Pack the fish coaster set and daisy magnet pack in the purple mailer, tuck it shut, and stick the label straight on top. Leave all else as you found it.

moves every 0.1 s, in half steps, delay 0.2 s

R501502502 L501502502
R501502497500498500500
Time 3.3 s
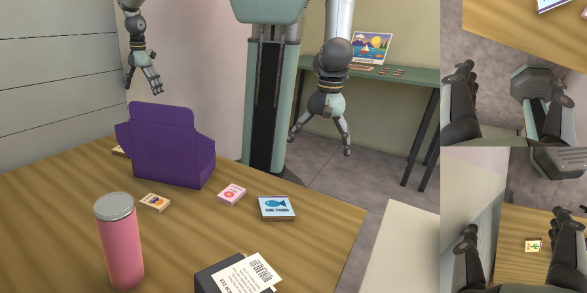C527 R422573526500600500593500464126t500425645i523574647m500574647r477574647e466466481 L568580423500600500407500537126t500576645i523426647m500426647r477426647e602552502

R503504491500492500500
R507508481500486500500
R510510472500478500500
R512512464500472500500
R514514460500468500500
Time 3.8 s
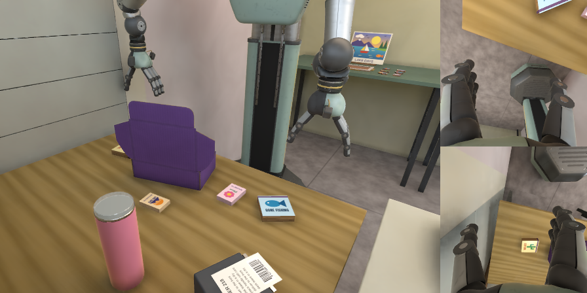C527 R423574522500600500597500474126t500425645i523574647m500574647r477574647e470467480 L568581423500600500407500537126t500576645i523426647m500426647r477426647e602552502

R514516460500468500500
R514514462500472500500
R509510470500478500500
R506508480500484500500
R503506491500492500500
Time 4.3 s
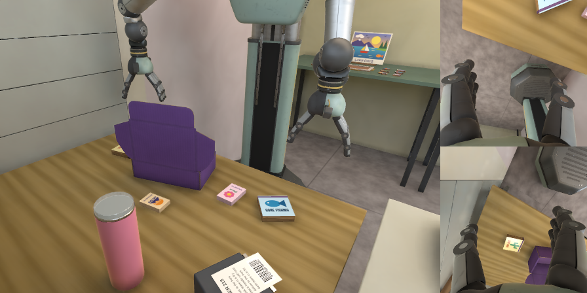C527 R427577512500600500600500499126t500425645i523574647m500574647r477574647e478469478 L568581423500600500407500537126t500576645i523426647m500426647r477426647e602552502

hold
hold
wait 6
L502498496497504499500
L505496490492514495500
L510490479488526489500
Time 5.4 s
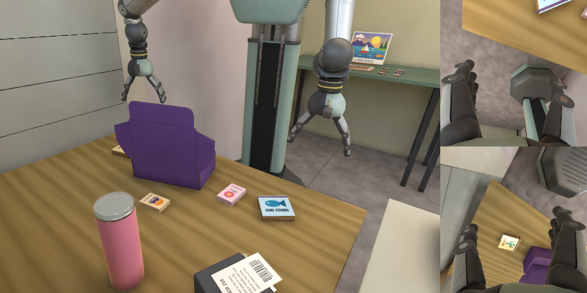C527 R427578510500600501600500504126t500425645i523574647m500574647r477574647e481469478 L568581423500600500407500537126t500576645i523426647m500426647r477426647e602552502

L515486469481540481500
L516480459476554478500
L513474454474568471500
L508468450472580464500
L500470452474590460500
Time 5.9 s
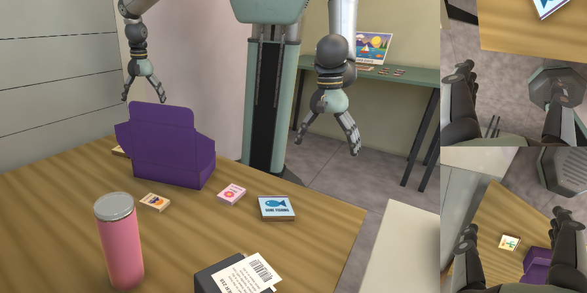C527 R427578510500600501600500504126t500425645i523574647m500574647r477574647e481469478 L572576414512598481428521566126t500576645i523426647m500426647r477426647e612550497

L491472461475600454500
L483478473478606448500
L474486486482614443500
R499502503 L465496497487622439500
L459510515491624442500
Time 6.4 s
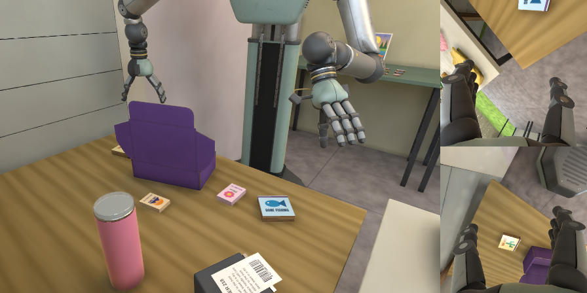C527 R427578510500600501600500504126t500425645i523574647m500574647r477574647e481469478 L570568403517581444523552582126t500576645i523426647m500426647r477426647e632540488

L465526535495624441500e566444474
L482544560502622441500e566438476
L504558583510620441500e561434484
L528568601518614443500e557436489
L556570612524604449500e553434489
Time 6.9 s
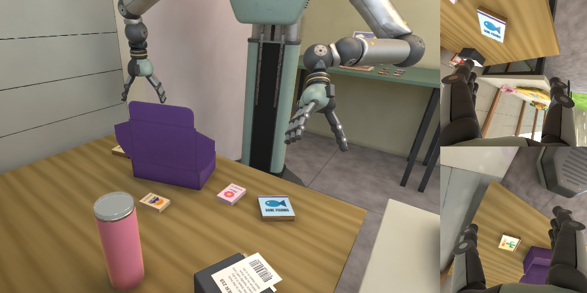C527 R427578510500600501600500504126t500425645i523574647m500574647r477574647e481469478 L562573409491575435598520509126t500576645i523426647m500426647r477426647e648527481

L579566618529596453500e550428489
L594554615532582458500e542434492
L602542613534574461500e534440494
L601528604533562467500e530444495
L593516588531548475500
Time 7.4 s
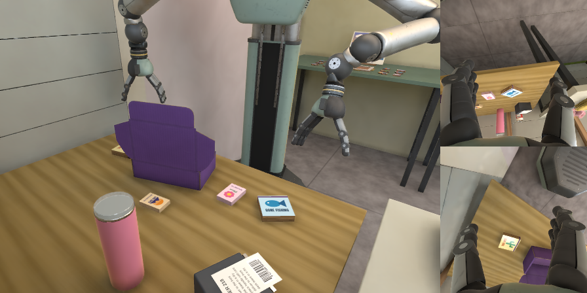C527 R427578510500600501600500504126t500425645i523574647m500574647r477574647e481469478 L581591442485595472558485420126t500576645i523426647m500426647r477426647e665505480

L577508571526536481500
L559502554522526486500
L536500534513516491500
L518500517507508496500
hold
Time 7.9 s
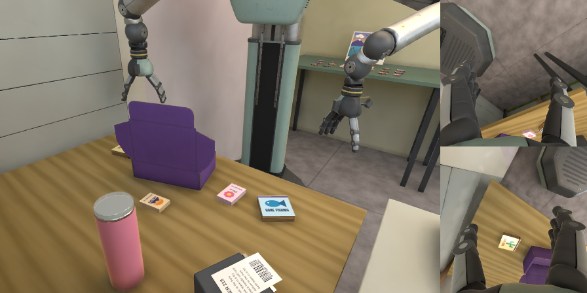C527 R427578510500600501600500504126t500425645i523574647m500574647r477574647e481469478 L603594462499600499521499402126t500576645i523426647m500426647r477426647e670495480

hold
hold
hold
hold
hold
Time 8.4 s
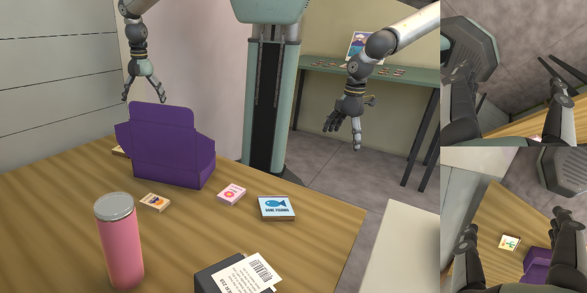C527 R427578510500600501600500504126t500425645i523574647m500574647r477574647e481469478 L604594464500600500519500402126t500576645i523426647m500426647r477426647e670495480

L499502503
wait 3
B503500500
B510498500
B521497501
B532495501
B542494501
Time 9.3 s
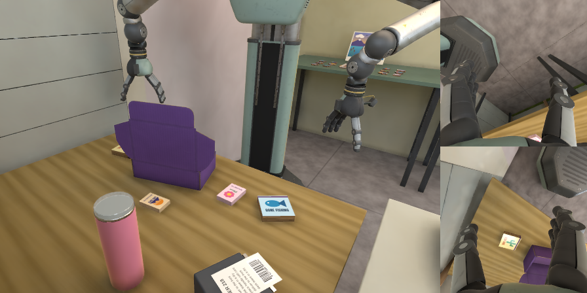C527 R426578506500600500600500504126t500425645i523574647m500574647r477574647e479469474 L602594461500600500520500402126t500576645i523426647m500426647r477426647e668495477

B549493502
L498502501 B554492502
B556491502
B556491502
B554492502
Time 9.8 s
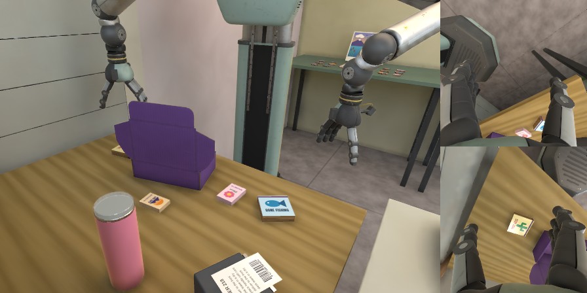C527 R412578482500600501600500505126t500425645i523574647m500574647r477574647e466469451 L589595437500600500520500402126t500576645i523426647m500426647r477426647e655495454

B549493502
B543494502
B535495501
B525496501
B518497504
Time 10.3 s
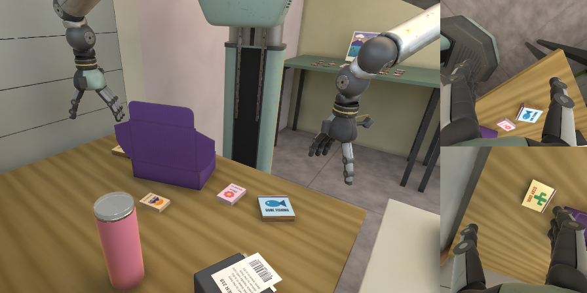C527 R400578460500600501600500505126t500425645i523574647m500574647r477574647e453469429 L577594415500600501520501402126t500576645i523426647m500426647r477426647e643495432

hold
hold
hold
hold
hold
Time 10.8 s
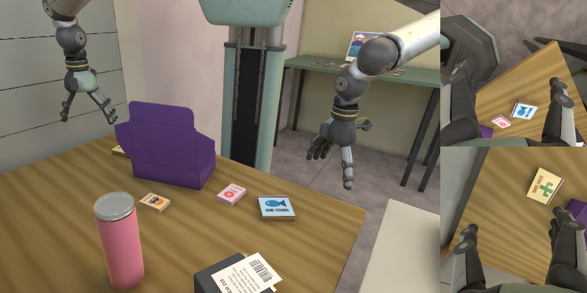C527 R397578455500600501600500506126t500425645i523574647m500574647r477574647e448471424 L575594412500600500521500402126t500576645i523426647m500426647r477426647e639498428

hold
hold
hold
hold
R499504498
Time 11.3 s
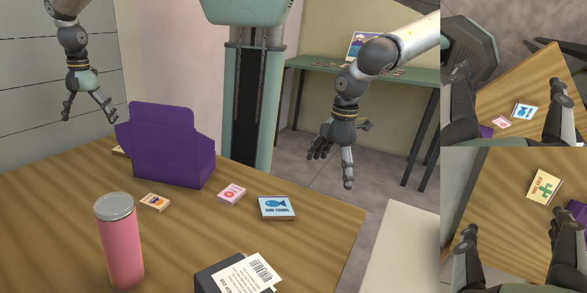C527 R398578455500600500600500506126t500425645i523574647m500574647r477574647e449471425 L576594412500600500521500402126t500576645i523426647m500426647r477426647e639499428

R497504499 L491500497t500497500i500503500m500503500r500503500
L482500490500502500500t500495500i500505500m500505500r500505500
L466500481500504500500t500496500i500501500m500501500r500501500
L446500473500506500500t500489504i500505502m500505502r500505502e477516479
L431498464502508499500t500499500i500502500m500502500r500502500e462518460
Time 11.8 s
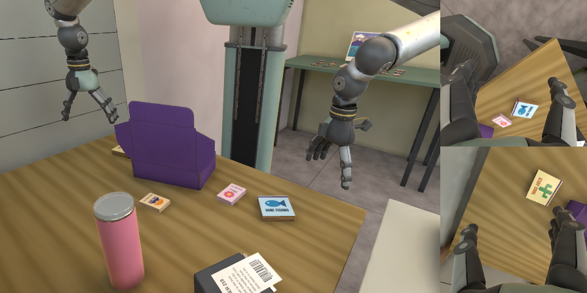C527 R398578456500600500600500506126t500425645i523574647m500574647r477574647e449471425 L572594410499600500519500402124t500571645i523430647m500430647r477430647e637502426

L419498457502510499500t500494502i500504501m500504501r500504501e452508445
L416498455499510498500t500486503i500507502m500507502r500507502e445496438
L413496454499510498500t500503498i500498499m500498499r500498499e442488437
L416496455500510500500t500498500i500501500m500501500r500501500e442480440
L425498458500510500500t500509497i500496498m500496498r500496498e450474449
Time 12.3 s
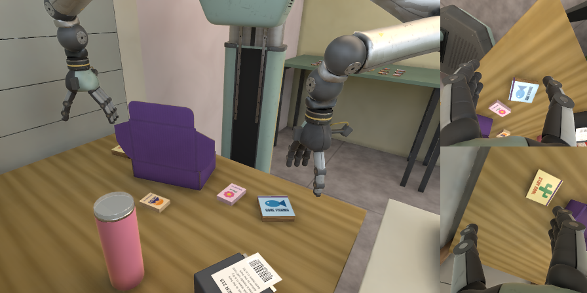C527 R398578456500600500600500506126t500425645i523574647m500574647r477574647e449471425 L551592399500600500510500401109t500561648i523435648m500435648r477435648e617507409

L434498464500508500500e461472459
L452500474500506500500e480470473
L470500484e495474484
L488502493e513482498
hold
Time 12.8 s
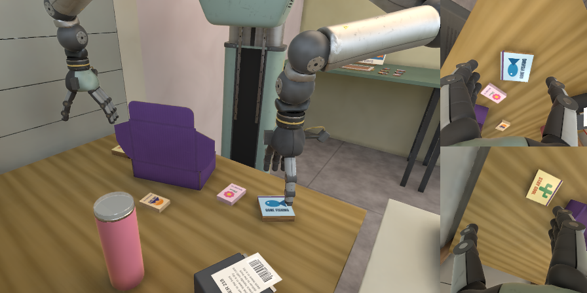C527 R398578456500600500600500506126t500425645i523574647m500574647r477574647e449471425 L537591391500600500504500400120t500569646i523432647m500432647r477432647e603503398

hold
L497502499
L496502498
hold
L497504495
hold
L495504496
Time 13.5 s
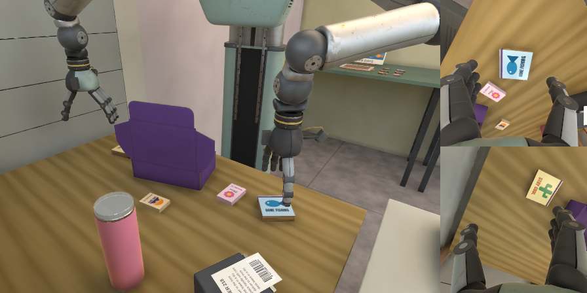C527 R398578456500600500600500506126t500425645i523574647m500574647r477574647e449471425 L536591391500600500504500400121t500570645i523431647m500431647r477431647e602502397

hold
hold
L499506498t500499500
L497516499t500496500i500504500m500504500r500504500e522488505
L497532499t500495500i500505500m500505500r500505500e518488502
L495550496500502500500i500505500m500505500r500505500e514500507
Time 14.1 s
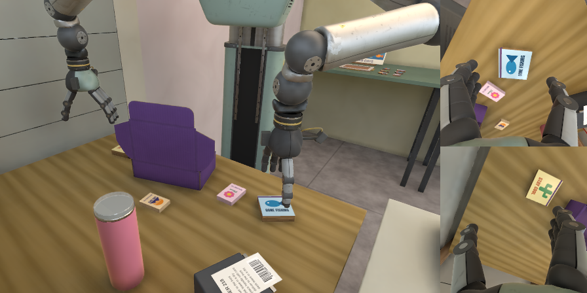C527 R398578456500600500600500506126t500425645i523574647m500574647r477574647e449471425 L536592391500600500504500400120t500569645i523431647m500432647r477432647e601502397

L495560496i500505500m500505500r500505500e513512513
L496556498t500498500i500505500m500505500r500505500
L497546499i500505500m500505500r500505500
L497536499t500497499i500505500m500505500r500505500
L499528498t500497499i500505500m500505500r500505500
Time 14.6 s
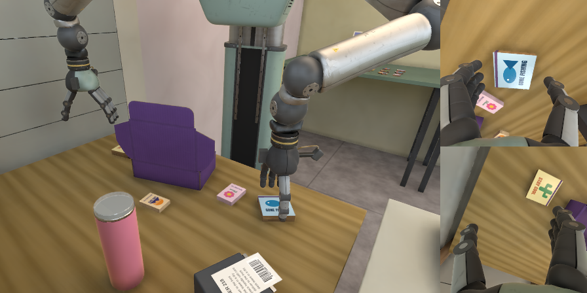C527 R398578456500600500600500506126t500425645i523574647m500574647r477574647e449471425 L535605390500600500503500400107t500564646i523440647m500440647r477440647e598506398

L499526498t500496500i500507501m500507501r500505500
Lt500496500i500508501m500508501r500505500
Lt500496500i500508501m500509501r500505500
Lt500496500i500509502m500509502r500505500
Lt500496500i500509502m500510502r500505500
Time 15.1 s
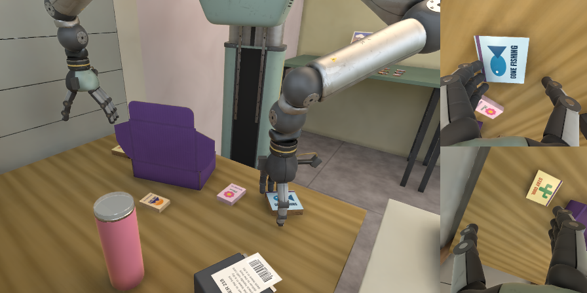C527 R398578456500600500600500506126t500425645i523574647m500574647r477574647e449471425 L535607391501600504502504400100t500560645i523442645m500442645r477447647e597507398

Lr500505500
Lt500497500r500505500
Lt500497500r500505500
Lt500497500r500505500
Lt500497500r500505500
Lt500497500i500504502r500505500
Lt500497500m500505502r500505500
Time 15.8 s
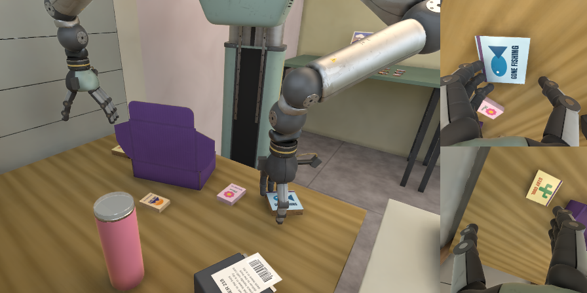C527 R398578456500600500600500506126t500425645i523574647m500574647r477574647e449471425 L535607391501600504502504400094t500554645i523442645m500443645r477457647e597507397

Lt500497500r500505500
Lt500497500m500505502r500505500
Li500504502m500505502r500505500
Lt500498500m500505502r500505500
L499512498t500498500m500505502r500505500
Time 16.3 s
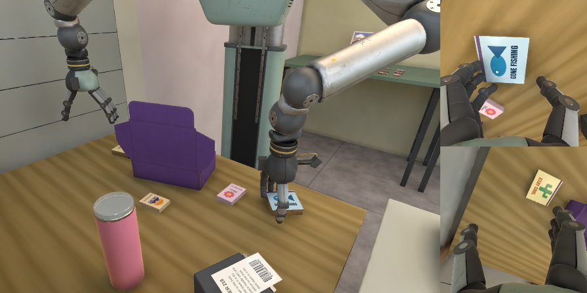C527 R398578456500600500600500506126t500425645i523574647m500574647r477574647e449471425 L535607391501600504502504400091t500550645i523441645m500441645r477465647e597507397

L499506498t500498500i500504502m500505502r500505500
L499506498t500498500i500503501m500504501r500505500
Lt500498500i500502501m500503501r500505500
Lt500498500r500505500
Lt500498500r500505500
